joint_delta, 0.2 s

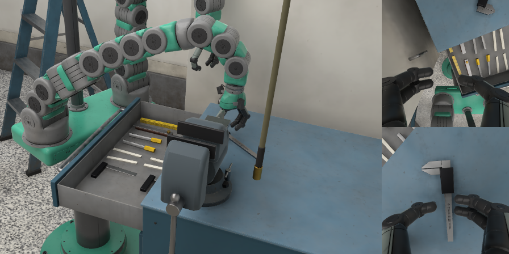R joints -10 18 -9 4 11 36 -48, 682 77 149, -1 0 -100, 24 97 -1, 29, tips 0 -24 129, 12 23 131, -12 22 131. L joints -1 1 -1 21 1 31 89, 460 202 260, 1 0 -100, -3 -100 0, 42, tips 0 30 130, 12 -29 131, -12 -29 131. Camera 1394 -989 917, -54 66 -52, 75 66 6

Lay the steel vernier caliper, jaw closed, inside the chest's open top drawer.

R492506505493489502494500i500500500m500500500 L500500500499500501500501t500500500i500500500m500500500
